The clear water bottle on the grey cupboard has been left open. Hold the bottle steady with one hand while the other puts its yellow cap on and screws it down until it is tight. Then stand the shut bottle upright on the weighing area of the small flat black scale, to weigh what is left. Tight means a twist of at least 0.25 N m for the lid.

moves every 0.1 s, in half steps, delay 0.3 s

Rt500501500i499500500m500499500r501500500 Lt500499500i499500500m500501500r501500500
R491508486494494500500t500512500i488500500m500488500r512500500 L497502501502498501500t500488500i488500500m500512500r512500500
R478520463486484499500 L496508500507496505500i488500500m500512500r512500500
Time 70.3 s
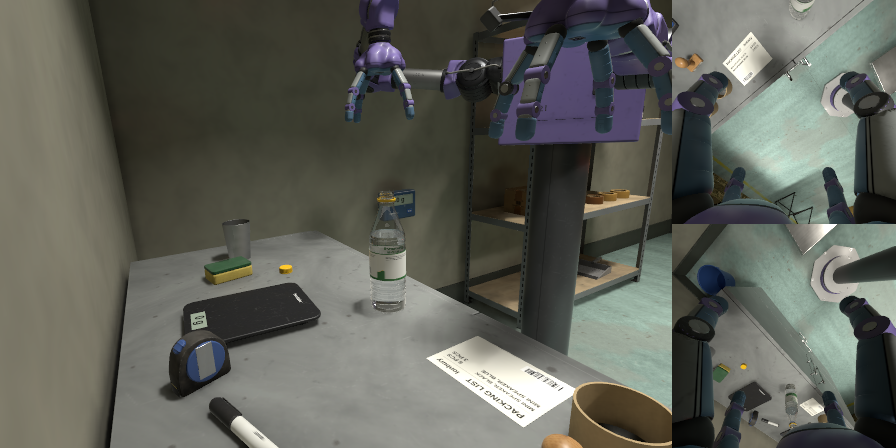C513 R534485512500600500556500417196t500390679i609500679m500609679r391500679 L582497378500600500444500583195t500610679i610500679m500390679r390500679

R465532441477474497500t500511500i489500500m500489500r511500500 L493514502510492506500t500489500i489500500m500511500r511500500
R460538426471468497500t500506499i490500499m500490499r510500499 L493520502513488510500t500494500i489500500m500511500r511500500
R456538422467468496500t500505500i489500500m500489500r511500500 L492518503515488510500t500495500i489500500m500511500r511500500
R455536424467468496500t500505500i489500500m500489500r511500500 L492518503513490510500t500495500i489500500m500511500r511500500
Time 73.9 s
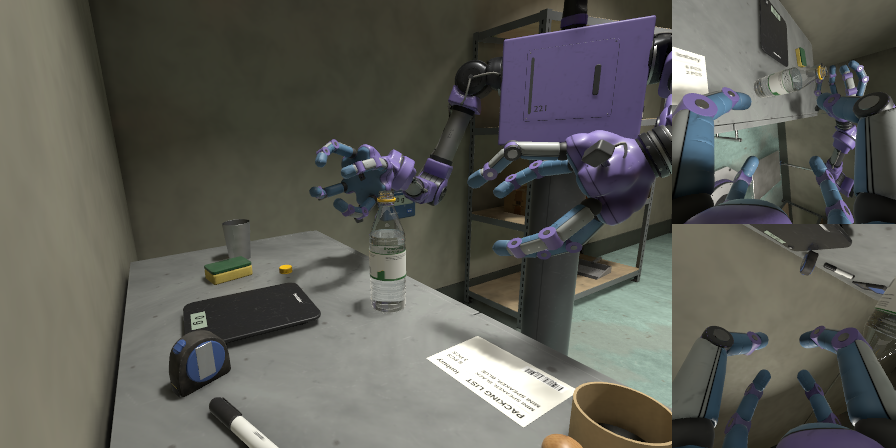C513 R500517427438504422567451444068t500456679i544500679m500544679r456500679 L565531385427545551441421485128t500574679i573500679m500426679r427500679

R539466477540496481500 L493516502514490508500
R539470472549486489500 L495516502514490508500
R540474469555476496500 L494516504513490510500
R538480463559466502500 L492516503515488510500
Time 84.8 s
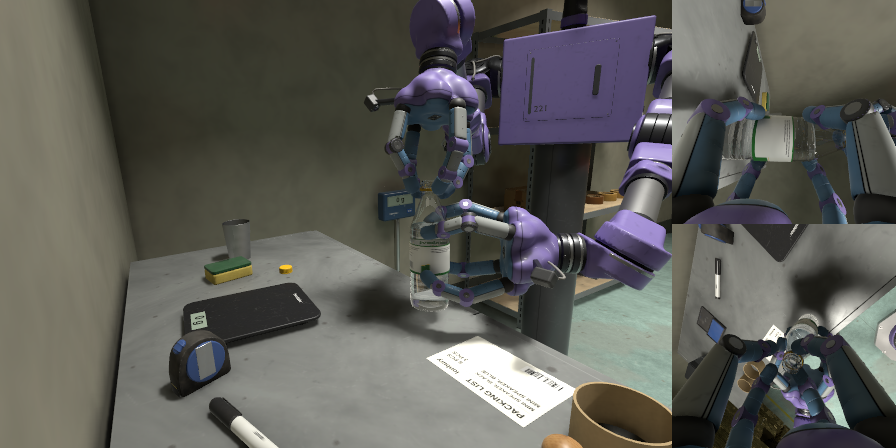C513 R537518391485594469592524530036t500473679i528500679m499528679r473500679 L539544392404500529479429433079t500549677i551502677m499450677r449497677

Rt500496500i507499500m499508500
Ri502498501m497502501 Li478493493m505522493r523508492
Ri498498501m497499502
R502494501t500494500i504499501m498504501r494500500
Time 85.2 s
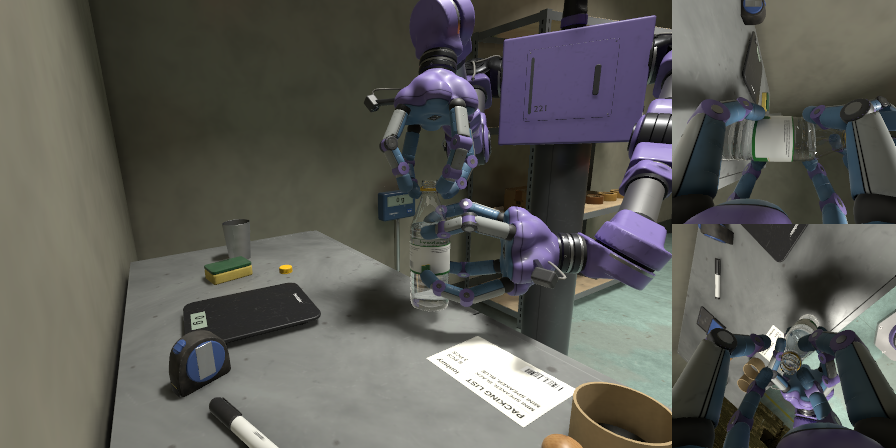C513 R537518391485594469592524530060t500460679i540502678m503540677r462500679 L539544392404500529479429433079t500549677i551501677m498450677r449498677

R505484504501500498500
R506470511i505500500m500505500
R510456519501500498500
R503450536500498500500 Lm506522493r523509493
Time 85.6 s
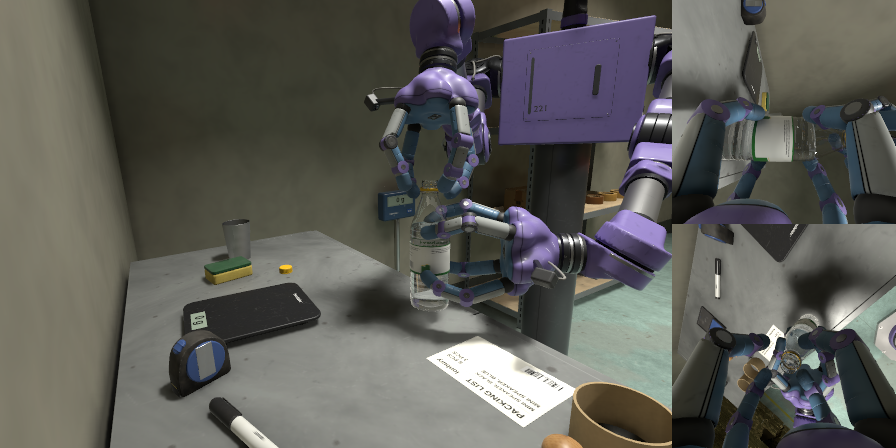C513 R537517392485594469592524530065t500457679i542500679m500542679r458500679 L539544392404500529479429433079t500549677i551501677m498450677r449498677

R487452559499496504500
R464476574500496506500t500505500i495500500m500494500r506500500 L500498500
R447512574504496506500m500490500
R436540565507498505500t500505500i495500500m500495500r506500500
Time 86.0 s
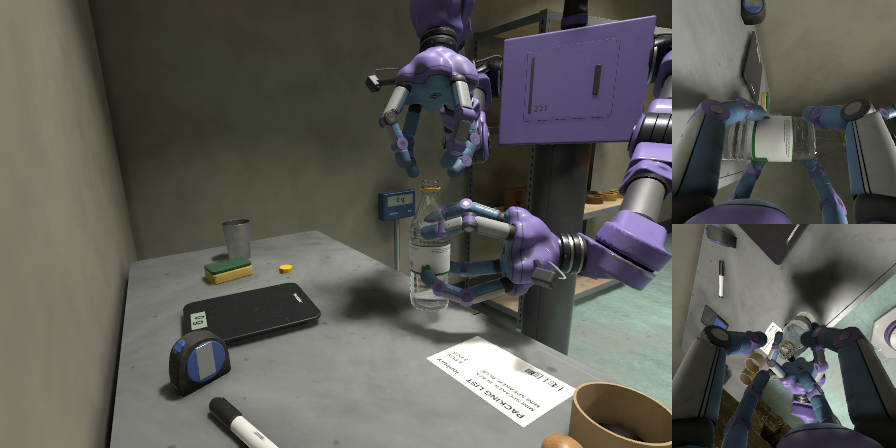C513 R538508397486594468592524531072t500454679i546500679m500546679r455500679 L539544392404500529479429432079t500549677i551501677m498450677r449499677

R430554558507498503500t500505500i495500500m500495500r506500500 Li478492493m507521493r523509492
R429558554506498502500t500505500i495500500m500497500
R429558549506498502500t500502499i497500499m500496499r504500498
R428558547506498500500t500506498i491500497m500489497r510500496
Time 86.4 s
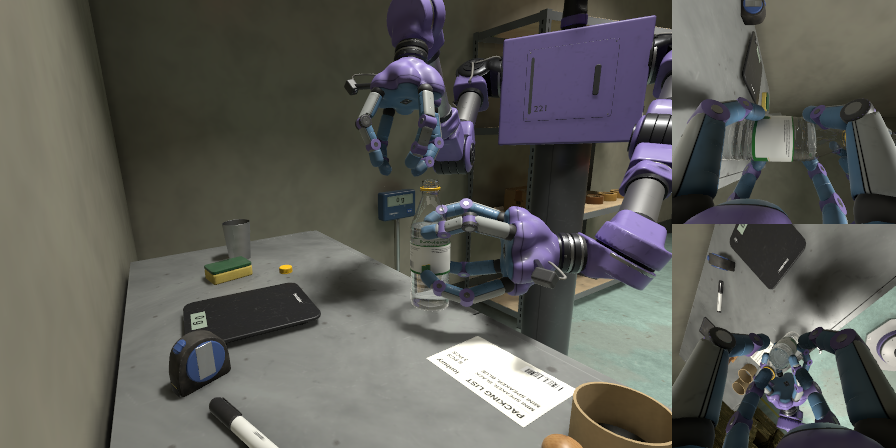C513 R527511412482594470590528533060t500460679i541500679m500539679r461500679 L539544392404500529479429433079t500549677i551501677m498450677r449499677

R428558547506498500500t500502500i497500499m500497499r504500499
R428560547506500500500t500505499i493500498m500494498r507500498
R430558547t500498501i503500501m500505501r495500502 Lm508521493r523510493
R431558550504500501500i503500502m500504502
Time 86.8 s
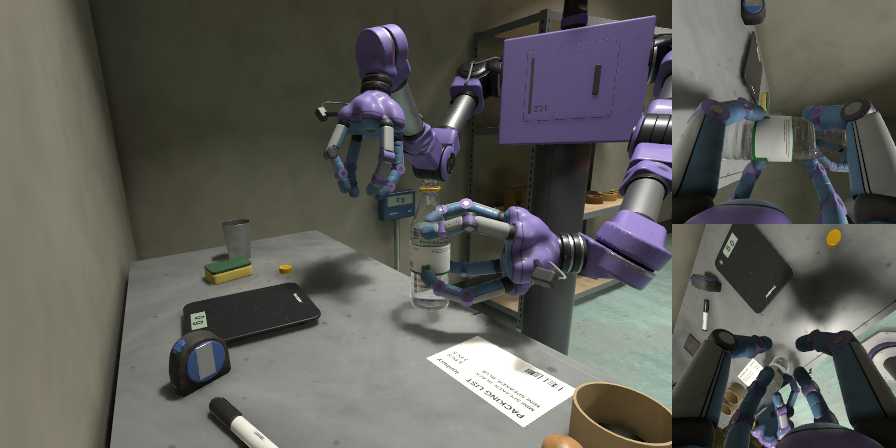C513 R509525424482595474589527536046t500466678i533500677m500531677r469500677 L539544392404500529479429433079t500549677i551501677m498450677r449499677

R432556553506500502500i504500502m500505502
R434558553506500502500
R434556553506498502500 L500498500
R435558556506498502500
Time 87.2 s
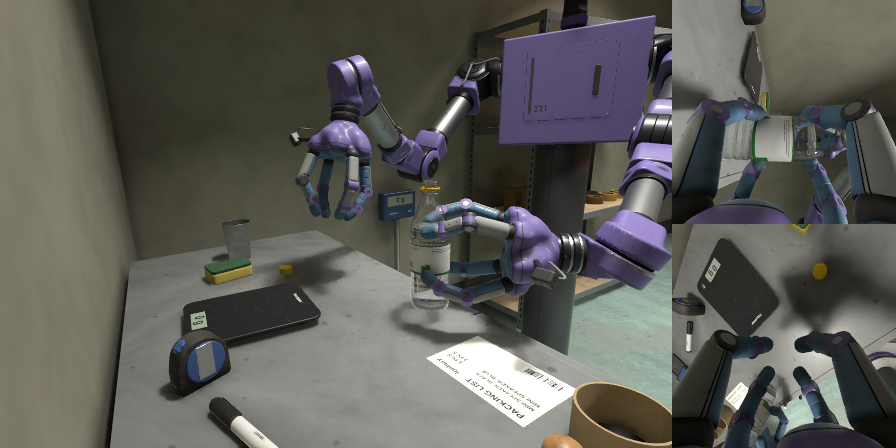C513 R496536433482596478589525537050t500465678i535500678m500534678r466500678 L539544392404500529479429433079t500549677i551501677m498450677r449499677

R437560557506498502500 Li477491493m509521493r523511492
R441556552506500502500
R448548544504500501500
R461538534504500501500
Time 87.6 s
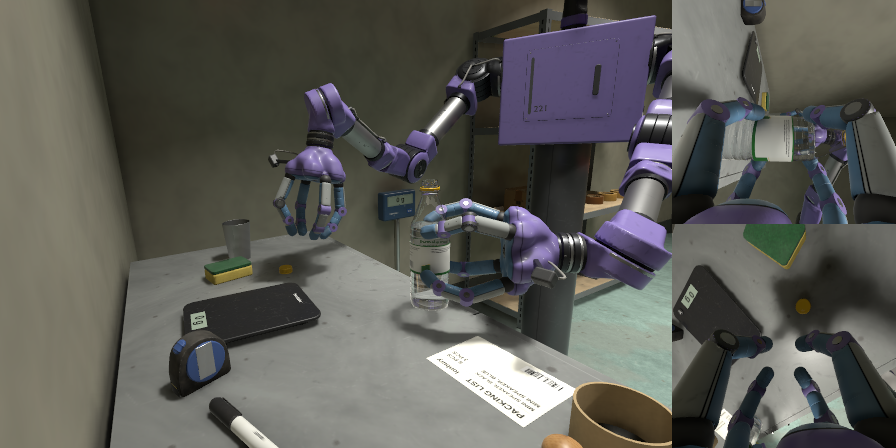C513 R480550446482597482588524540052t500464678i536500679m500536679r465500679 L539544392404500529479429433079t500549677i551501678m498450677r449499677

R471526525
R481514514
hold
hold
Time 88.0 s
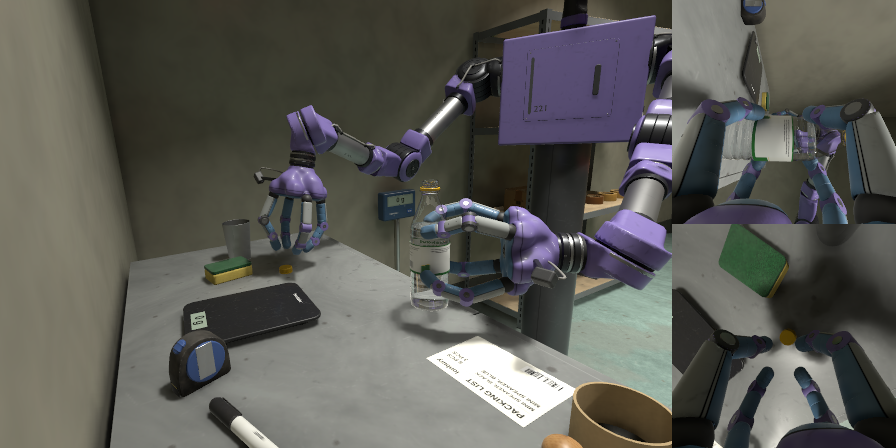C513 R472558453481597485588523541052t500464678i536500679m500536679r465500679 L539544392404500529479429433079t500549677i551501678m498450677r449499677

R502500501 Lm510521492
R502500501502500501500
R500500500
hold
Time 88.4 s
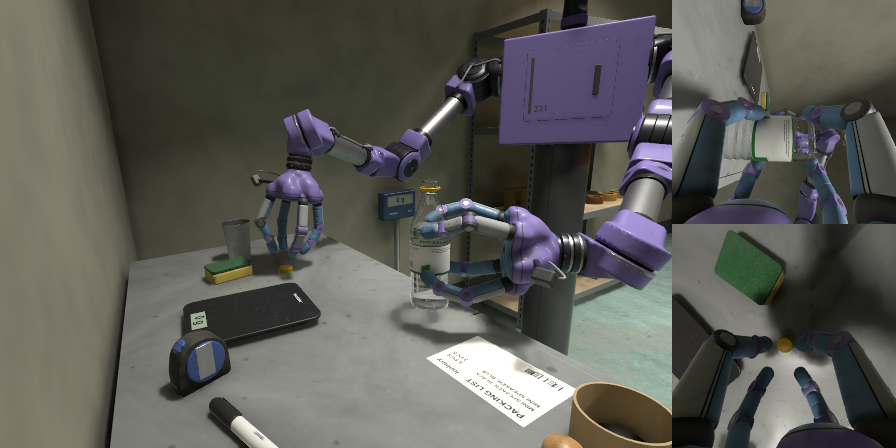C513 R470559454481597485588524541052t500464678i536500679m500536679r465500679 L539544392404500529479429433079t500549677i551501678m499450677r449499677

R498502499
R493510495505500493500
R487522490510500485500 Li477490492r522512493
R485534488514500480500
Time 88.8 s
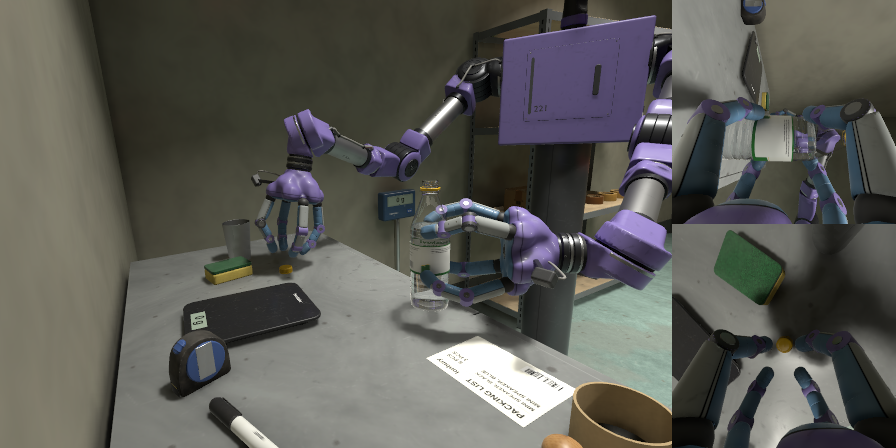C513 R470559454481597486588523541052t500464678i536500679m500536679r465500679 L539544392404500529479429433079t500549677i551501678m499450677r449499677

R488538491514500482500
R494534493512500485500
R496528499509500488500
R498520499507500494500
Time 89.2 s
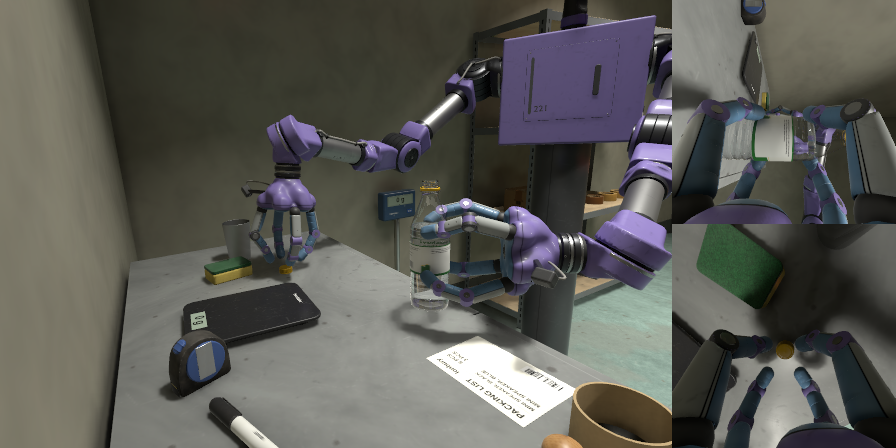C513 R468566452494600494590508542052t500464678i536500679m500536679r465500679 L539544392404500529479429433079t500549677i551501678m499450677r449499677

R500514500503500497500 Lm511521493r522512492
hold
hold
hold
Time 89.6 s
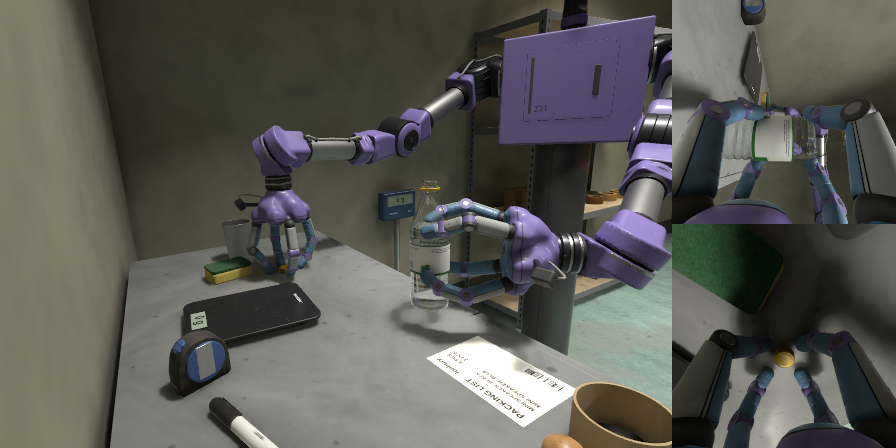C513 R468570452500600500590500543052t500464678i536500679m500536679r465500679 L539544392404500529479429433079t500549677i551501678m499450677r449499677

R500504500500502500500
R500500500t500505500i495500500m500494500r505500500
Rt500511500i488500500m500488500r511500500
Rt500511500i488500500m500488500r512500500
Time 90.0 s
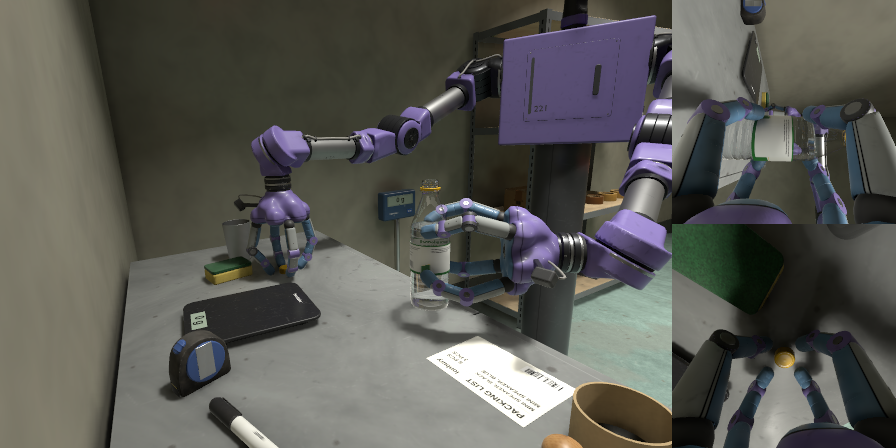C513 R468570452500600500590500543052t500464678i536500679m500536679r465500679 L539544392404500529479429433079t500549677i551501678m499450677r449499677

Rt500511500i488500500m500488500r512500500
R500500500t500504500i497500499m500497499r503500499
Rt500506497i490500495m500489495r510500495
Rt500512492i480500488m500480488r519500488 Li476489492m512521493r522513493
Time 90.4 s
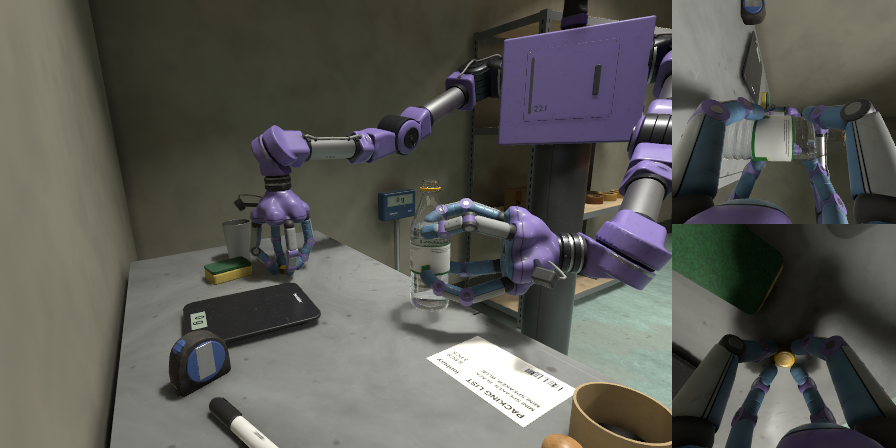C513 R468570452500600500591500542032t500474679i526500679m500526679r474500679 L539544392404500529479429433079t500549677i551501678m499450677r449499677

Rt500517490i475500485m500474484r525500485
Rt500516491m500476485r523500486
Rr522500487
Rm499477486
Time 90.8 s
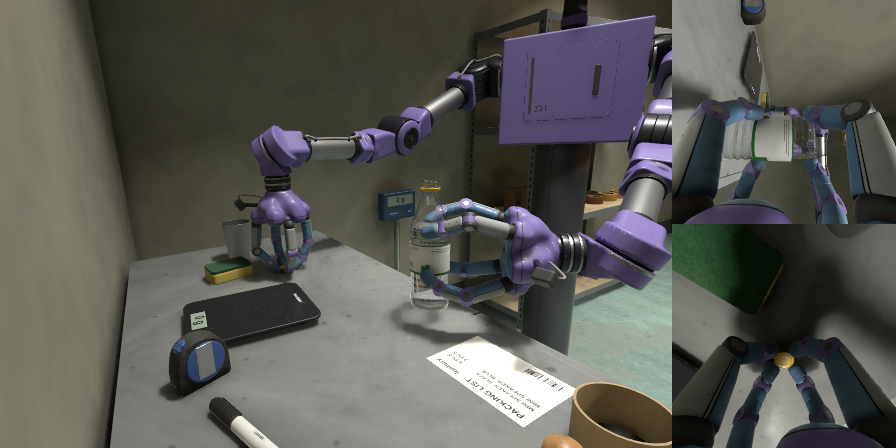C513 R468570452500600500591500542026t500477678i523500678m500523678r478500678 L539544392404500529479429433080t500549677i551501678m499450677r449499677

hold
hold
R501486498500498500500
R503470493499496502500
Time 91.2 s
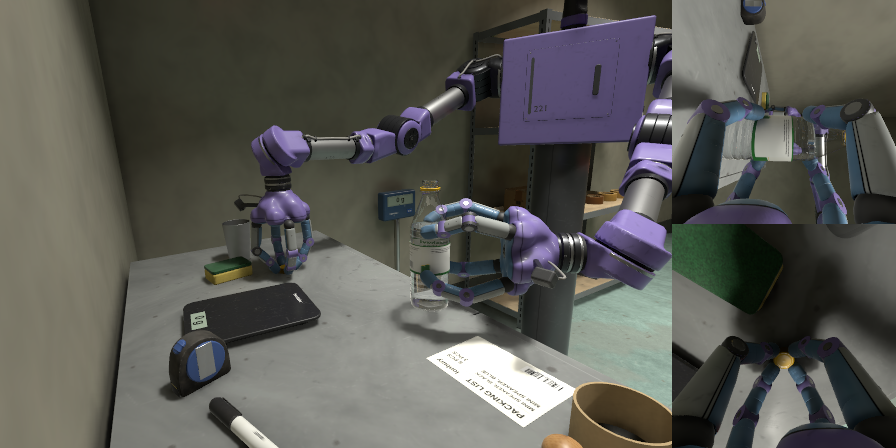C513 R468570452500600500591500542025t500477678i523500678m500522678r478500677 L539544392404500529479429433080t500549677i551501678m499450677r449499677

R506454479498490506500
R515446467496482509500
R527436448494470515500
R540430438494462521500
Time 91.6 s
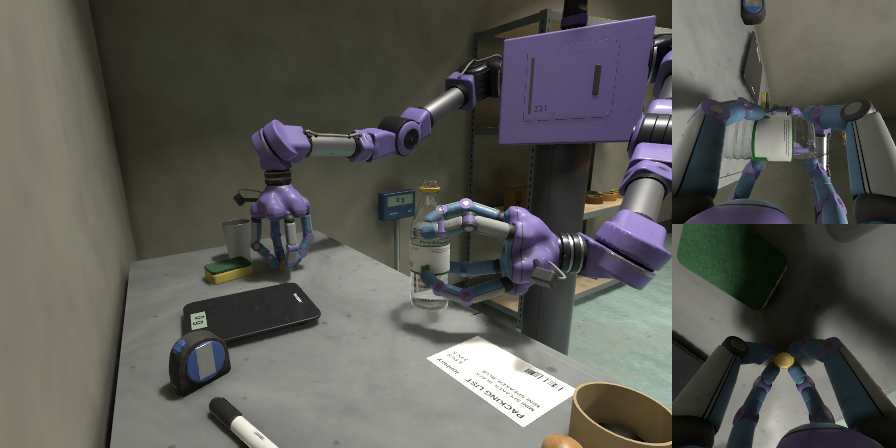C513 R468564450498600499589502545025t500477678i523500678m500522678r478500677 L539544392404500529479429433080t500549677i551501678m499450677r449499677

R553430433492456520500
R560432436492456520500
R565434440493458519500 Li476488491m513521492r522514492
R569434439494458515500
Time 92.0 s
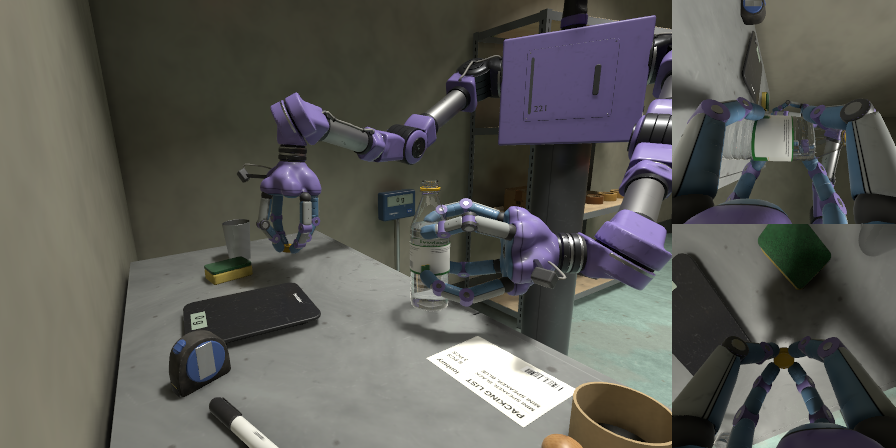C513 R474552440487599493577514563025t500477678i523500678m500522678r478500677 L539544392404500529479429432080t500549677i551501678m499450677r449499677

R570434444496458511500
R570432448498460510500
R572432449500460506500
R570430448502460501500
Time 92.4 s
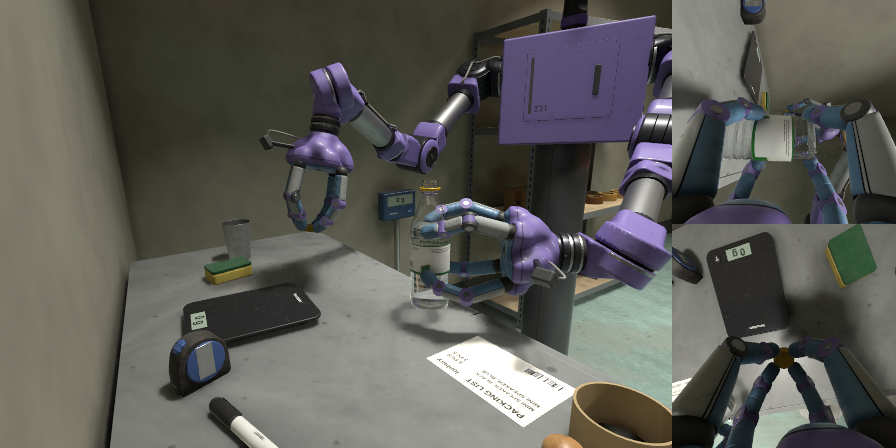C513 R488538427478596483551526582025t500477678i523500678m500522678r478500677 L539544392404500529479429433080t500549677i551501678m499450677r449499677

R566430447506460496500
R565432444511460494500
R568432443514458491500
R572434443516456491500
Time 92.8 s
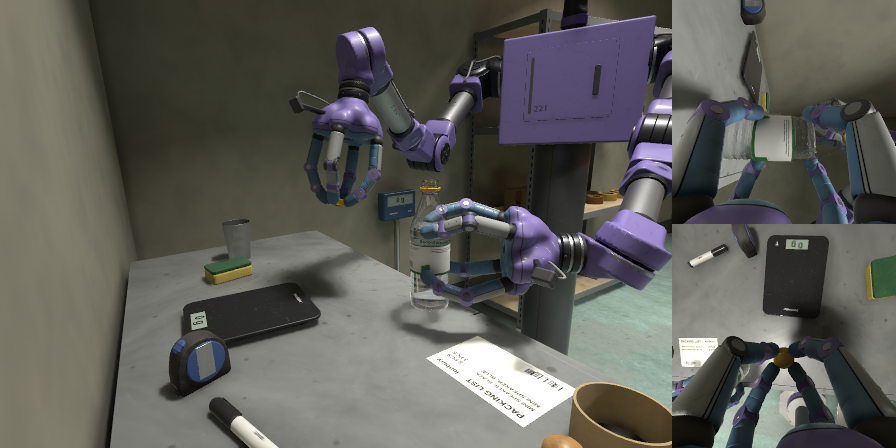C513 R502523416480595476524528593025t500477678i523500678m500522678r478500677 L539544392404500529479429433080t500549677i551501678m499450677r449499677

R578444445518454492500
R583456447520456493500
R580476456520462493500t500516491i477501487m500477487r521500488
R572494466519470495500
